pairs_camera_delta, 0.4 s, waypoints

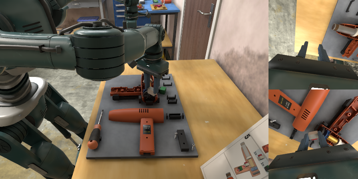R 67 -5 684, 4 82 57, -71 -38 59, 32. L -8 -248 940, 4 82 57, 0 57 -82, 36. Base. Camera 497, -4 -82 -57

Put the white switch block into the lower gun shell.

R: position x=-64 y=-33 z=+59 rotation rx=-0.8 ry=-25.3 rz=-17.3 grip=-10 | L: position x=+0 y=+0 z=+0 | base forward=+0 left=+0 turn_left=+0.0
